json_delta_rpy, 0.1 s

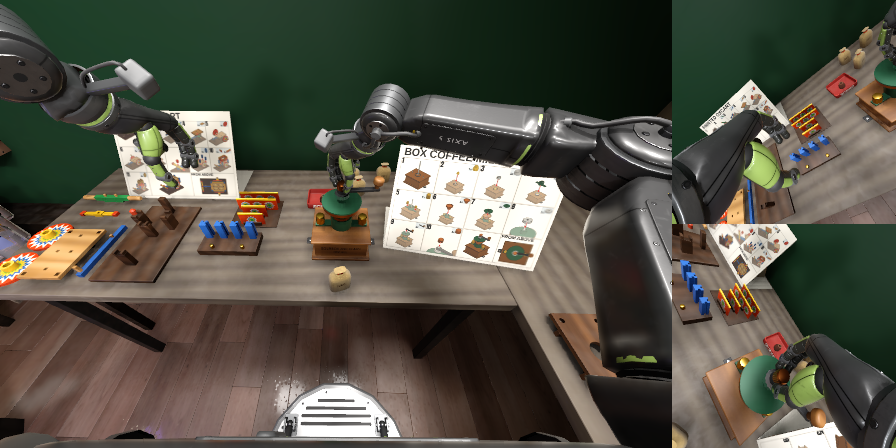R 552 -12 222, -1 -1 -100, 87 50 -2, 20, tips 15 29 124, 24 64 125, 6 64 125, -10 41 66, -21 39 59. L 459 292 322, 0 0 -100, -100 2 0, 48, tips 15 -15 124, 24 -78 125, 7 -78 125, -10 -40 66, -21 -39 60. Base. Head 0 47. Camera 103 1 557, 69 0 -73, 0 -100 0

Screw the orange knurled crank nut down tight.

{"right": {"rotation": {"roll": 0.1, "pitch": -0.3, "yaw": 4.8}, "grip": 0.04, "thumb": {"thumb_x": 0.6, "thumb_y": 4.1, "thumb_z": -1.8}, "index": {"index_x": -0.9, "index_y": -1.1, "index_z": -1.3}, "middle": {"middle_x": 0.0, "middle_y": -0.1, "middle_z": -1.3}, "ring": {"ring_x": 0.0, "ring_y": -0.1, "ring_z": -1.6}, "little": {"little_x": -0.1, "little_y": 0.5, "little_z": -1.0}}}
